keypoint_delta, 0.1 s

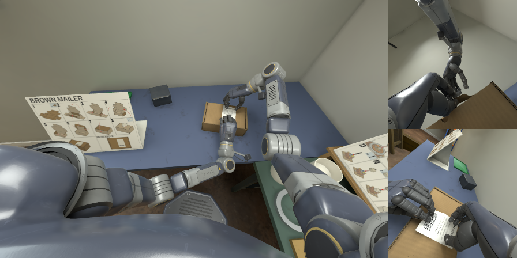R 206 525 475, -1 100 -5, -96 1 29, 30, tips 15 25 125, 21 70 125, 4 69 125, -12 70 122, -27 72 109. L 187 547 409, 10 34 93, -7 94 -33, 0, tips 15 -40 123, 21 -51 125, 4 -54 124, -13 -49 121, -27 -51 109. Base. Head 12 57. Camera 1427, 0 84 54, 100 0 0

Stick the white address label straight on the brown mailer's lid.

R493515500495500501504500499t500500500i500501500m500500500r500501500l500500500 L500501501499501499499501499t501493498i499507497m500502499r500501500l500500500 B500500500 E500500
